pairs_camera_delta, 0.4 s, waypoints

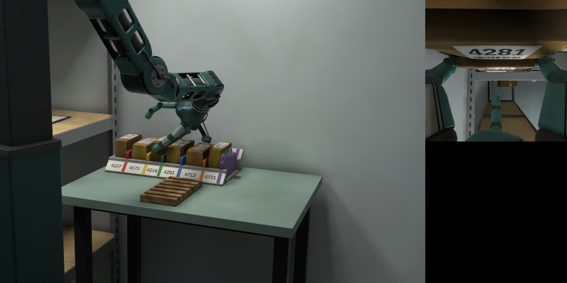R -158 -30 1684, -81 46 38, -53 -26 -81, 123, tips 0 -76 152, 66 38 152, -49 28 155. Base. Camera 455, 2 -98 -22

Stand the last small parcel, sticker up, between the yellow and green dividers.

position x=+0 y=-8 z=-2 rotation rx=+0.1 ry=+0.0 rz=+0.1 grip=+25 thumb thumb_x=+0 thumb_y=-7 thumb_z=+0 index index_x=+8 index_y=+5 index_z=+0 middle middle_x=-21 middle_y=+12 middle_z=-2
